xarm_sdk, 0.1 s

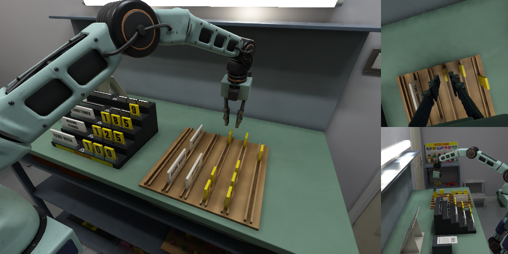R 666 -293 119, 17 0 -99, -1 -100 0, 30. Base. Camera -7 -391 505, 78 32 -53, 39 -92 1
arm.set_servo_cartesian([666.3, -292.9, 118.6, -179.9, -9.7, -0.4])
arm.set_gripper_position(184)
base.move(0.0, 0.0, 0.0)

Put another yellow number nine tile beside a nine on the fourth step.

arm.set_servo_cartesian([666.2, -293.9, 112.1, -180.2, -9.9, -0.6])
base.move(-0.1, -0.1, 0.0)
